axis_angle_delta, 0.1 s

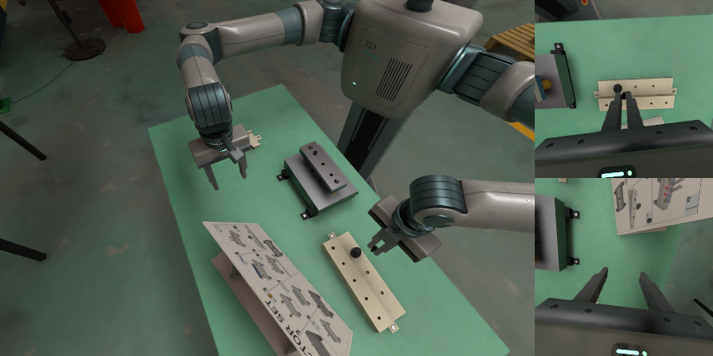R 658 -129 184, 0 0 -100, 93 -36 0, 72. L 531 272 132, 0 0 -100, 26 96 0, 10. Base. Camera 843 190 741, -39 -37 -84, -67 74 -1

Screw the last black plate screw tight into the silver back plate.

right position: 0.0 0.0 0.0; rotation: 0.92 -0.39 0.02 0.1
left position: -3.2 -6.0 2.7; rotation: -0.08 0.12 0.99 4.0; gripper: 0.0
base: 0.0 0.0 0.0
